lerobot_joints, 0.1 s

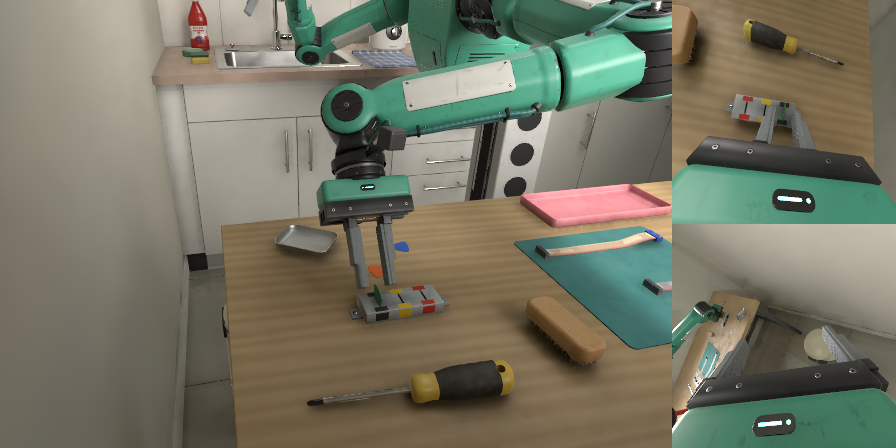R joints 59 28 -30 123 -106 88 42, 534 -51 307, 36 71 -61, 60 -67 -43, 110. L joints -27 85 13 102 -136 90 111, 424 735 44, -5 64 -76, 100 9 1, 24. Torso joints 563. Camera 546 1201 374, -13 -87 -47, -99 15 1
{"right_j1.pos": 58.7, "right_j2.pos": 28.0, "right_j3.pos": -30.1, "right_j4.pos": 122.6, "right_j5.pos": -105.9, "right_j6.pos": 88.2, "right_j7.pos": 42.0, "right_grip.pos": 100, "left_j1.pos": -27.1, "left_j2.pos": 85.5, "left_j3.pos": 13.1, "left_j4.pos": 101.8, "left_j5.pos": -135.6, "left_j6.pos": 90.0, "left_j7.pos": 111.3, "left_grip.pos": 22, "t1.pos": 563.4}

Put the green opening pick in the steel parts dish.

{"right_j1.pos": 58.6, "right_j2.pos": 28.0, "right_j3.pos": -30.1, "right_j4.pos": 122.6, "right_j5.pos": -105.9, "right_j6.pos": 88.2, "right_j7.pos": 42.0, "right_grip.pos": 100, "left_j1.pos": -27.1, "left_j2.pos": 86.2, "left_j3.pos": 11.5, "left_j4.pos": 100.4, "left_j5.pos": -135.1, "left_j6.pos": 88.0, "left_j7.pos": 111.5, "left_grip.pos": 22, "t1.pos": 563.4}
